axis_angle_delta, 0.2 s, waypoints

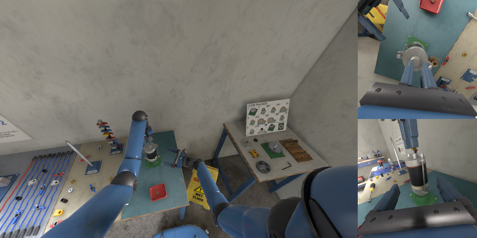R 558 -12 158, 49 87 -9, 87 -50 0, 94. L 617 96 249, -4 0 -100, -23 97 0, 21. Base. Camera 111 -15 939, 70 -13 -70, -19 -98 0

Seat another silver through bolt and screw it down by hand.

left position: -0.1 -1.0 0.1; rotation: 0.04 0.01 1.00 24.0
base: 0.0 0.0 0.0
